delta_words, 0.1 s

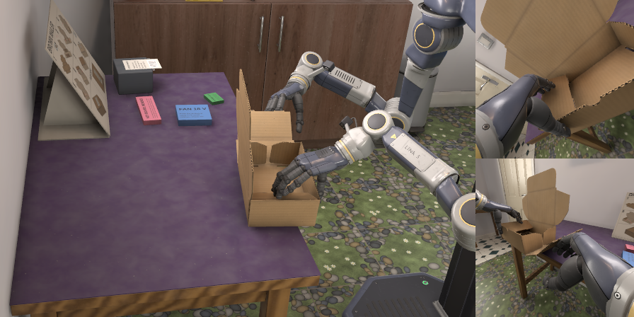R 196 810 1554, 8 71 -70, -79 -39 -48, 60, tips 15 9 124, 21 84 125, 4 84 126, -13 85 121, -28 87 109. L 193 809 1218, -28 95 -12, 94 30 18, 95, tips 15 8 124, 21 -101 126, 4 -102 125, -14 -102 121, -28 -100 105. Base. Camera 876, 3 51 86, 100 -7 0

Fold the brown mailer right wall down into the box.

R left 8 up 9 near 10 ccw 6 tipleft 7t500500500i500500500m500500500r500499500 L right 1 down 10 near 1 tipaway 1 tipright 2 close 2t500500500i500500500m500502501r502510501l500499499 B500500500
